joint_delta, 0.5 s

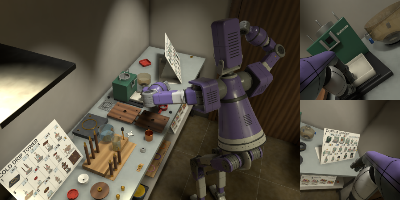R joints 135 72 -63 124 92 -95 43, 422 -251 401, 0 0 -100, 99 16 0, 96, tips 15 -12 123, 21 106 124, 4 106 125, -12 107 122. L joints 94 50 -92 101 16 -86 103, 576 304 39, 17 23 -96, -75 -60 -28, 0, tips 15 -39 124, 24 -52 126, 7 -52 125, -10 -43 56. Torso joints 388. Base. Camera -839 984 1313, 69 -35 -64, -45 -89 1

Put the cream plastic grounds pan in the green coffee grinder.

R500499500499499500500500t500500500i500500500m500500500r500500500 L489508502508482511523502t500502501i500498500m499498500r500500500 B500500500
